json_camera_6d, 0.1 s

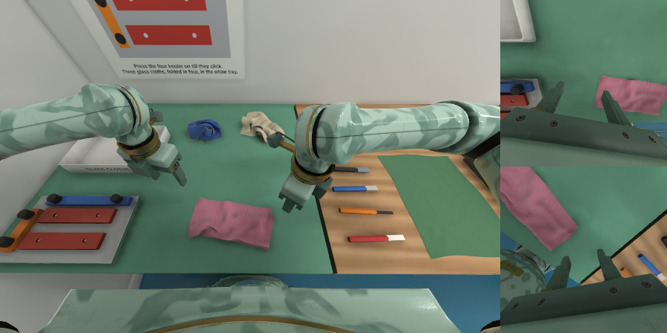R 103 76 398, -1 58 82, 57 -67 48, 50. L -215 30 441, 1 58 82, 97 19 -15, 70. Base. Head 0 55. Camera 1291, 0 -57 -82
{"right": {"position": [0.103, 0.076, 0.398], "rotation": [-0.821, -0.472, 0.321, 0.571, -0.666, 0.479], "gripper": 0.050}, "left": {"position": [-0.215, 0.030, 0.441], "rotation": [0.242, -0.793, 0.559, 0.970, 0.193, -0.147], "gripper": 0.070}, "base": [0.000, 0.000, 0.000], "head": [-0.001, 0.960]}

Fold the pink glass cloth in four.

{"right": {"position": [0.103, 0.075, 0.398], "rotation": [-0.821, -0.472, 0.321, 0.571, -0.667, 0.479], "gripper": 0.050}, "left": {"position": [-0.214, 0.030, 0.440], "rotation": [0.252, -0.792, 0.557, 0.968, 0.200, -0.153], "gripper": 0.070}, "base": [0.000, 0.000, 0.000], "head": [-0.004, 0.961]}
